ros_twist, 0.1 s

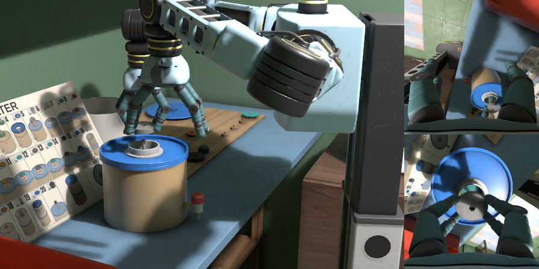R 414 40 222, 0 -1 -100, -97 -26 0, 40, tips 19 -28 131, 19 29 131, -19 28 131, -19 -28 131. L 330 285 296, 0 0 -100, 100 -5 0, 112, tips 18 66 131, 19 -66 131, -19 -66 131, -19 66 131. Base. Camera 182 1366 640, 7 -95 -31, -100 -8 1

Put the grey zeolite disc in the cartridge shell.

right_twist: {linear: {x: 0.006, y: 0.001, z: -0.087}, angular: {x: 0.10, y: -0.05, z: 0.00}}
right_gripper: {position: 0.026}
right_thumb: {thumb_x: 0.000, thumb_y: 0.000, thumb_z: 0.000}
right_index: {index_x: 0.000, index_y: 0.000, index_z: 0.000}
right_middle: {middle_x: 0.000, middle_y: 0.000, middle_z: 0.000}
right_ring: {ring_x: 0.000, ring_y: 0.000, ring_z: 0.000}
left_twist: {linear: {x: 0.000, y: 0.000, z: 0.000}, angular: {x: 0.00, y: 0.00, z: 0.00}}
left_gripper: {position: 0.112}
left_thumb: {thumb_x: 0.000, thumb_y: 0.000, thumb_z: 0.000}
left_index: {index_x: 0.000, index_y: 0.000, index_z: 0.000}
left_middle: {middle_x: 0.000, middle_y: 0.000, middle_z: 0.000}
left_ring: {ring_x: 0.000, ring_y: 0.000, ring_z: 0.000}
cmd_vel: {linear: {x: 0.000, y: 0.000}, angular: {z: 0.00}}
